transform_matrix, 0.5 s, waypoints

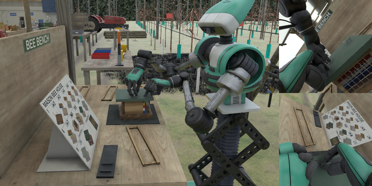R 486 -18 137, 0 -1 -100, 62 79 -1, 0, tips 13 40 124, 21 49 123, 4 61 126, -10 42 56, -22 42 51. L 428 -21 126, 63 22 -74, -77 5 -64, 0, tips 21 -44 80, 17 -51 125, 6 -44 75, -10 -40 66, -23 -38 60. Base. Camera 524 1255 547, -4 -95 -30, -100 4 0
right matrix: -0.788 0.616 -0.002 0.486 0.616 0.788 -0.009 -0.018 -0.004 -0.008 -1.000 0.137; gripper: 0.000; thumb: 0.013 0.040 0.124; index: 0.021 0.049 0.123; middle: 0.004 0.061 0.126; ring: -0.010 0.042 0.056; little: -0.022 0.042 0.051
left matrix: 0.103 -0.768 0.632 0.428 -0.975 0.048 0.218 -0.021 -0.198 -0.638 -0.744 0.126; gripper: 0.000; thumb: 0.021 -0.044 0.080; index: 0.017 -0.051 0.125; middle: 0.006 -0.044 0.075; ring: -0.010 -0.040 0.066; little: -0.023 -0.038 0.060
base: 0.000 0.000 0.000

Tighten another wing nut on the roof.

right matrix: -0.686 0.727 -0.003 0.488 0.727 0.686 0.000 -0.017 0.002 -0.003 -1.000 0.136; thumb: 0.019 0.073 0.106; index: 0.020 0.040 0.118; middle: 0.005 0.039 0.114; ring: -0.010 0.043 0.056; little: -0.021 0.041 0.052
left matrix: 0.101 -0.777 0.621 0.429 -0.973 0.052 0.223 -0.020 -0.205 -0.627 -0.752 0.118; thumb: 0.022 -0.044 0.080; index: 0.018 -0.046 0.124; little: -0.022 -0.038 0.059
